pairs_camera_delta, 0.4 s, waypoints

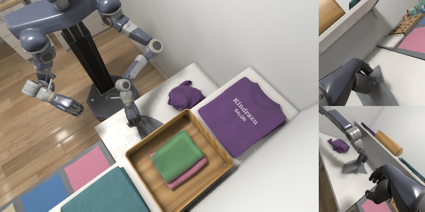R -447 13 1070, 32 45 83, 89 16 -43, 30, tips 15 24 124, 21 69 126, 4 69 125, -13 70 122, -27 72 109. L -163 94 1171, 8 58 81, -31 -76 57, 5, tips 15 -40 122, 21 -59 124, 5 -62 126, -13 -57 121, -28 -57 109. Base. Camera 1286, 0 -37 -93

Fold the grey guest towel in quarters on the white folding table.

R: position x=+0 y=+0 z=+0 rotation rx=-0.1 ry=+0.0 rz=+0.0 grip=+1 thumb thumb_x=+0 thumb_y=+0 thumb_z=+0 index index_x=+0 index_y=+0 index_z=+0 middle middle_x=+0 middle_y=+0 middle_z=+0 ring ring_x=+0 ring_y=+1 ring_z=+0 | L: position x=+14 y=-34 z=-64 rotation rx=+1.0 ry=-1.5 rz=-2.9 grip=-5 thumb thumb_x=+2 thumb_y=-14 thumb_z=-6 index index_x=-1 index_y=+8 index_z=-3 middle middle_x=+0 middle_y=+7 middle_z=-3 ring ring_x=+0 ring_y=+2 ring_z=-1 little little_x=+0 little_y=+0 little_z=+0 | base forward=+0 left=+0 turn_left=+0.0
